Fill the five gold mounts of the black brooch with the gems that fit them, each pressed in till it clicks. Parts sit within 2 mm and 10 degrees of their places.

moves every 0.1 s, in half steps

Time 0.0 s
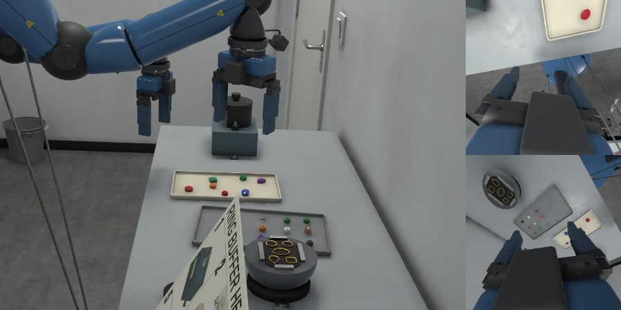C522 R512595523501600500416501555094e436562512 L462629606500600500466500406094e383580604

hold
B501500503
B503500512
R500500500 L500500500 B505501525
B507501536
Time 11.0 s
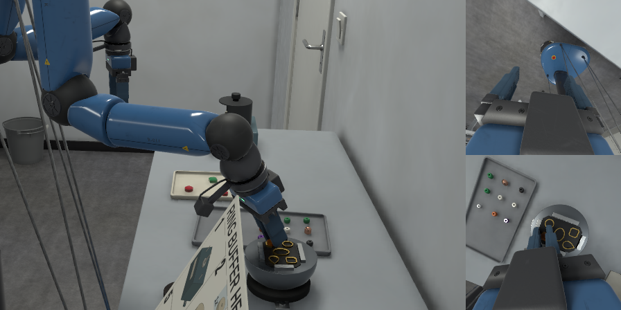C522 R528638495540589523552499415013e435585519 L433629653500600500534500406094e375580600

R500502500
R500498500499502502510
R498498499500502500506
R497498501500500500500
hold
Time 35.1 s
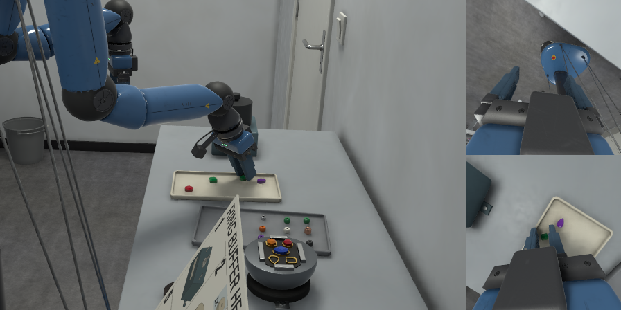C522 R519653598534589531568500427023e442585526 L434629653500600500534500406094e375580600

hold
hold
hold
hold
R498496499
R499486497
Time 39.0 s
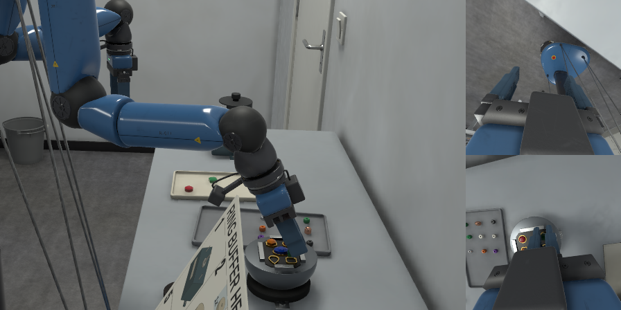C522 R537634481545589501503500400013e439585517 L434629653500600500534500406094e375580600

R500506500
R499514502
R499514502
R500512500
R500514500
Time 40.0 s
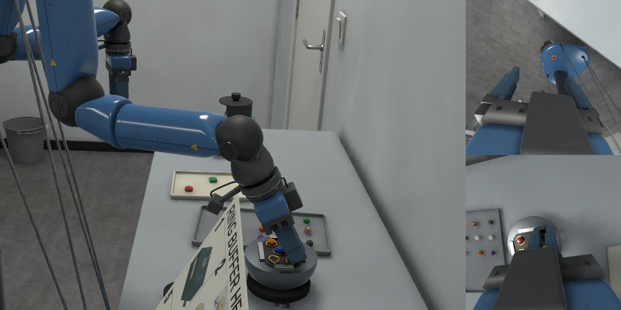C522 R537638481547588501503499400013e439585517 L433629653500600500534500406094e375580600

R498520499
R498508499
R498502499
R500500500501498503510
R500498500500498500506
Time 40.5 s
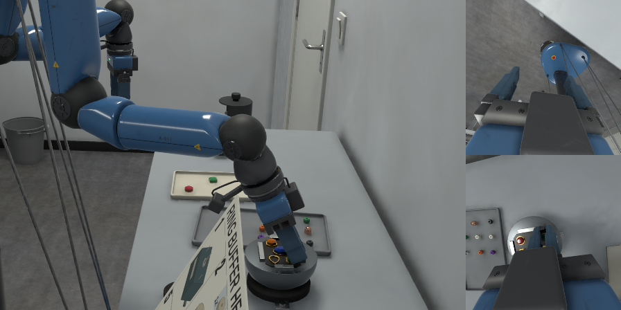C522 R537638481546589502504500400013e439585517 L434629653500600500534500406094e375580600

R498498499500500500500
hold
hold
hold
hold
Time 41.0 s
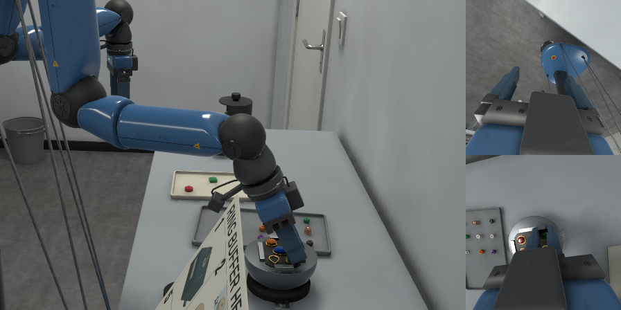C522 R537638481546589502504500400018e439585517 L434629653500600500534500406094e375580600

hold
hold
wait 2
R500486500
R499472509500500500505
R496464531500496500500
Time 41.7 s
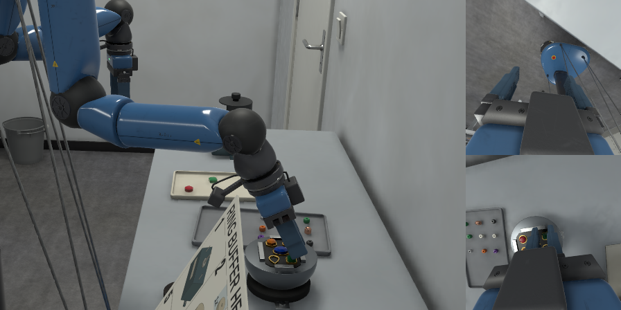C522 R537635482546589502504500400019e438585517 L434629653500600500534500406094e375580600

R496464557500492500500
R494470585500488500500
R494478604500486500500
R494488611500486500500
R494496611501486498500
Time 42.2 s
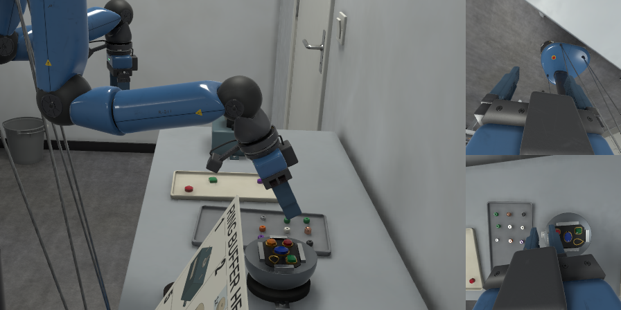C522 R535627505545589506514500401023e431585520 L434629653500600500534500406094e375580600

R492502610501486498500
R494506611500484500500
R494510611502484501500
R494512611503486499500
R494514611503486499500
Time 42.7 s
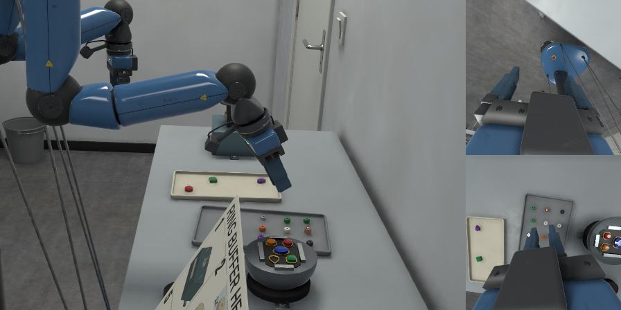C522 R533629536544589512527499404023e428585518 L434629653500600500534500406094e375580600

R494516611503484499500
R494518611501484498500
R492522610500486500500
R493524608502486501500
R493526608503486499500
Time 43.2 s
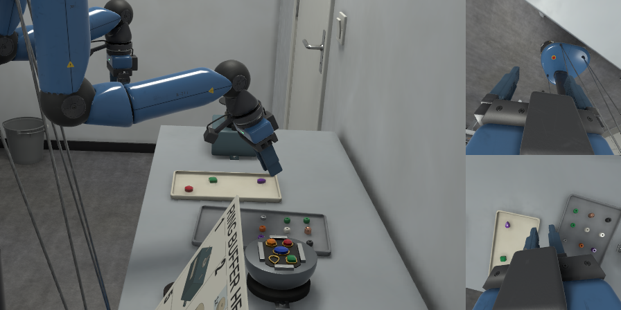C522 R531635566543589518540499408023e435585519 L434629653500600500534500406094e375580600

R493532608503486499500
R494534604502486501500
R496534586502488501500
R497534565501490498500
R498532542
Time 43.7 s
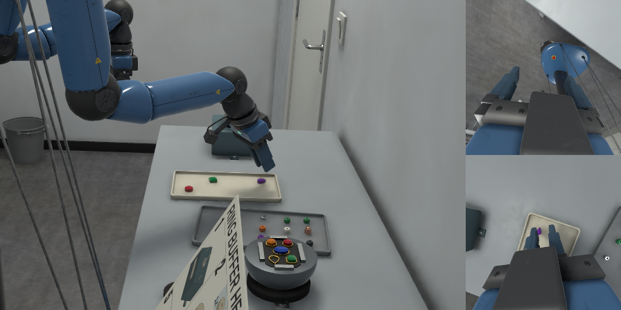C522 R529644591541588523550499414023e444584527 L434629653500600500534500406094e375580600

R499526523502496501500
R498516511
R499508502
R500506500
hold
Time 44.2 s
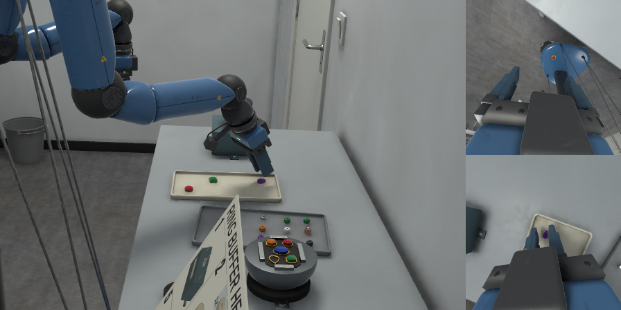C522 R529648594540588524552500414023e445584529 L434629653500600500534500406094e375580600

R500500500
hold
hold
R501510498
R501518498
R502518501
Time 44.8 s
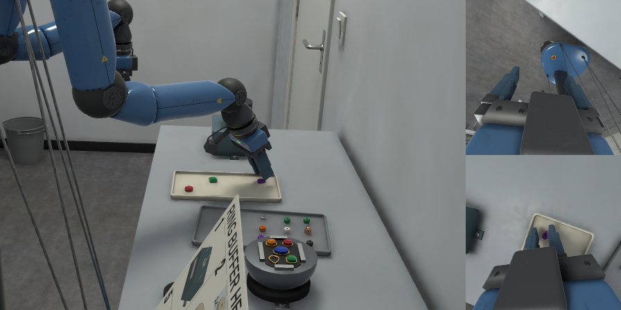C522 R529650594540588525552500415023e446584529 L434629653500600500534500406094e375580600

R502514501
R500508500
hold
hold
R498500499500500500477
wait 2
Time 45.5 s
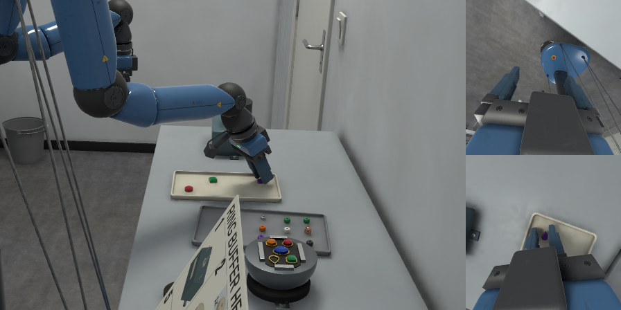C522 R529652594540588525552500414023e446584529 L434629653500600500534500406094e375580600

hold
hold
hold
R501492498500502500500
R500480493500504500500
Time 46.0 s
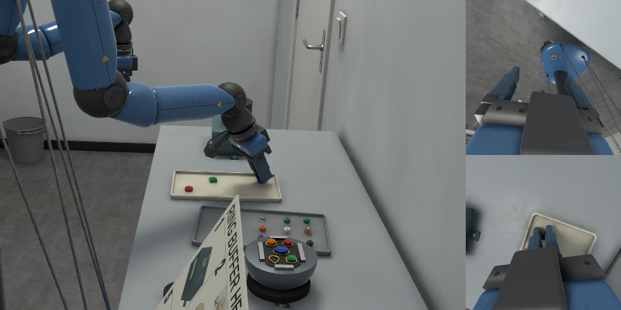C522 R529652594540588524551500414012e446584529 L434629653500600500534500406094e375580600

R500468478500510500500
R500460457500518500500
R501458436500526500500
R501462422498534499500
R503468413498538499500
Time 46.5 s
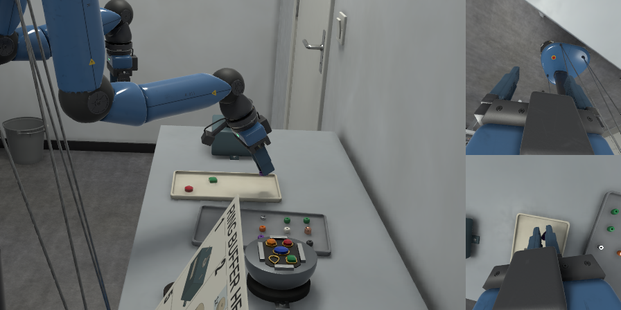C522 R529642581544588516533500406012e440585523 L434629653500600500534500406094e375580600

R502474410500538500500
R500480409500538500500
R499484411497538501500
R499484411497538501500
R500484409500538500500
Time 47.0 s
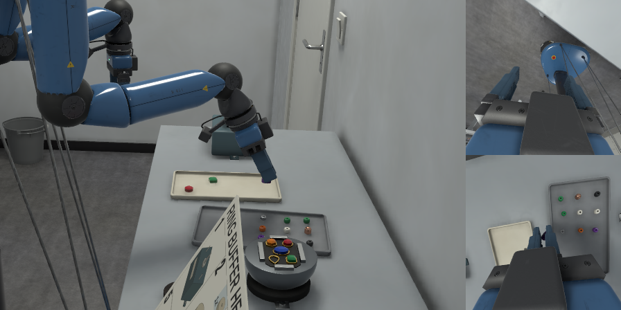C522 R529636556547589499498500400012e432585518 L434629653500600500534500406094e375580600

R500488409500538500500
R499490411498538499500
R499490411498540499500
R499490411498540499500
R499492411497538501500
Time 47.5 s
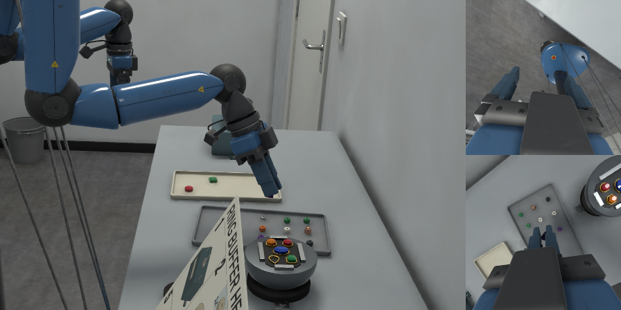C522 R529633531543588483462501408012e427585517 L434629653500600500534500406094e375580600

R498494412499538502500
R498494412500538500500
R499494411498538499500
R498496410498538499500
R496496411500538500500
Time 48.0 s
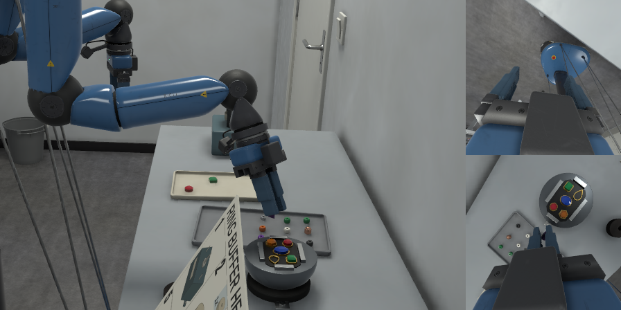C522 R529632506534588468431501427012e429585519 L434629653500600500534500406094e375580600

R498498412499538502500
R498500412497538501500
R498502420498534499500
R496504433500528500500
R497504450500522500500
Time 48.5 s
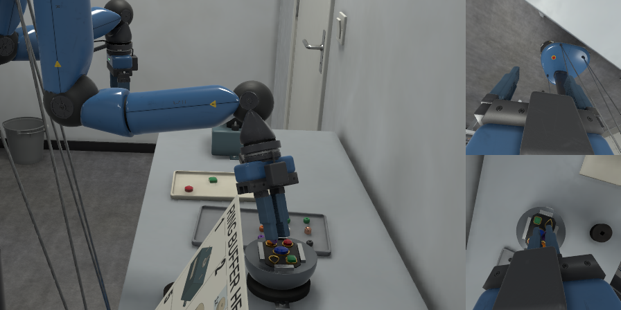C522 R528632483522589459411500454012e436585519 L434629653500600500534500406094e375580600

R498508467499516502500
R499508480497508501500
R498508492498504499500
R500506500
hold
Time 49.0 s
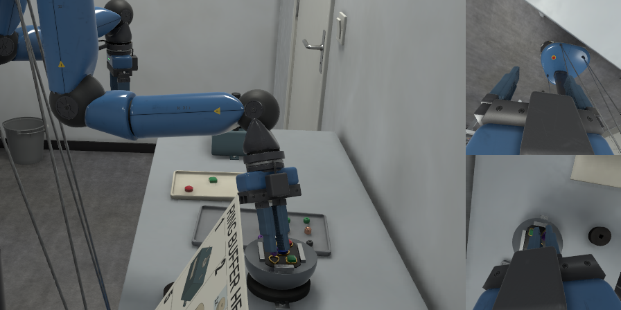C522 R527634478518588457408500461012e438585518 L434629653500600500534500406094e375580600

hold
R500500500
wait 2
R502508501500498500500
R502514501
R501514503500498500500
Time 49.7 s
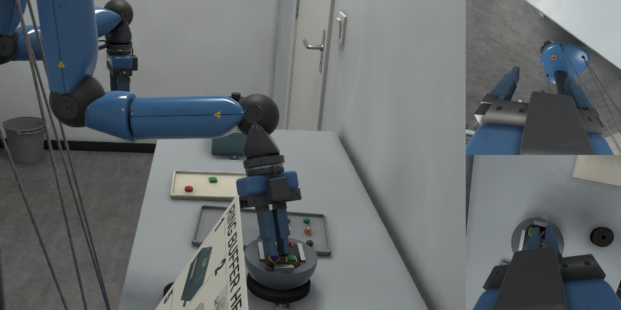C522 R528636479519588457408500460012e438585518 L434629653500600500534500406094e375580600

R500512500
R500516500
R500518500
R499526502
R500530500
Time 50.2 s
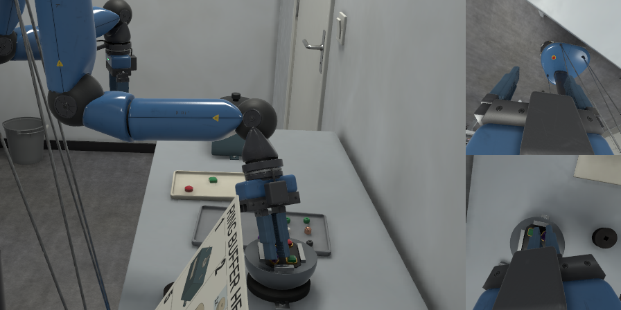C522 R528638479520587456408501460013e438585518 L433629653500600500534500406094e375580600

R500530500
R498528499
R498518499
R498508499
R500502500
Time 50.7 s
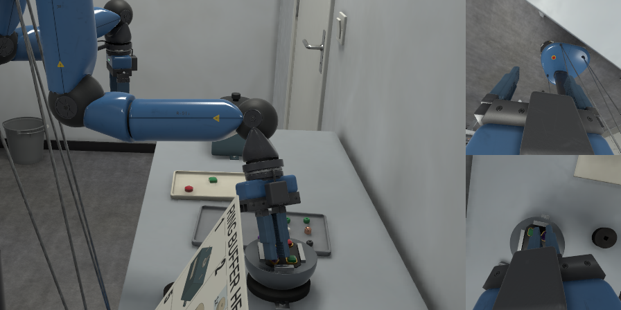C522 R528638479519588457408500460012e438585518 L434629653500600500534500406094e375580600

R500498500502500501510
R500498500502500501506
hold
hold
hold
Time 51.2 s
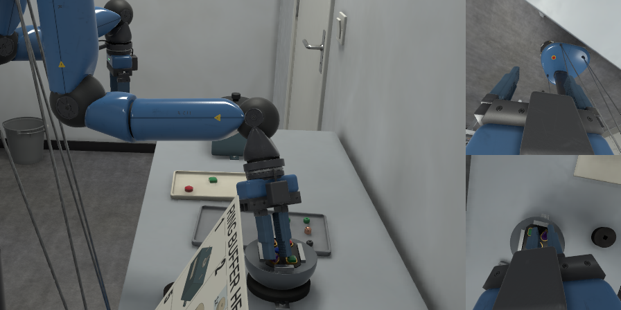C522 R528637479519588457408500460018e438585518 L434629653500600500534500406094e375580600

hold
hold
hold
R497488501
R497476501500500500540
R496466502500500500540
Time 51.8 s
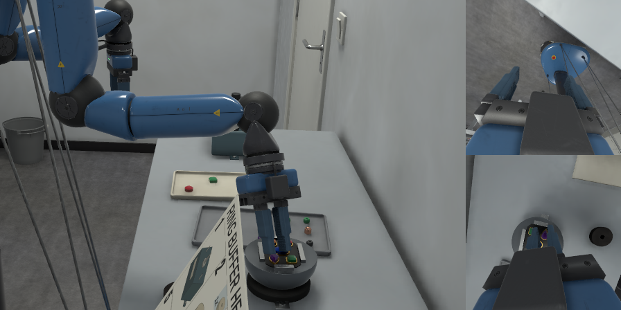C522 R527634479519588457408500460018e438585518 L434629653500600500534500406094e375580600

R491456503500500500540
R483444508498500499540
R477436509500500500539
R481446507
R487464506
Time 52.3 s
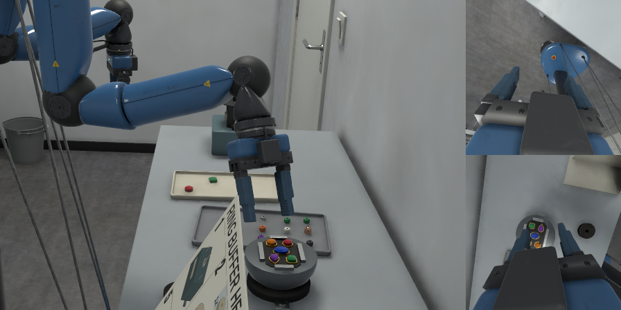C522 R523619481519588458409501460064e435585519 L434629653500600500534500406094e375580600

R492480502
R496490499
hold
hold
hold
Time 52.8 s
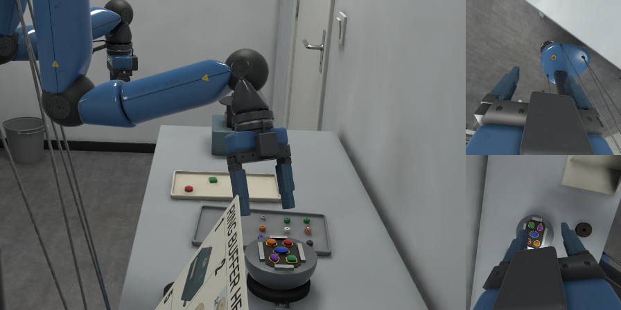C522 R522617481519588457408500460070e434585519 L434629653500600500534500406094e375580600

hold
hold
hold
hold
hold
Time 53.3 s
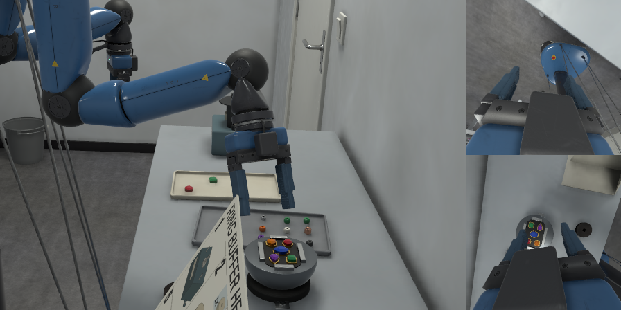C522 R522617481519588457408500460070e434585519 L434629653500600500534500406094e375580600

done
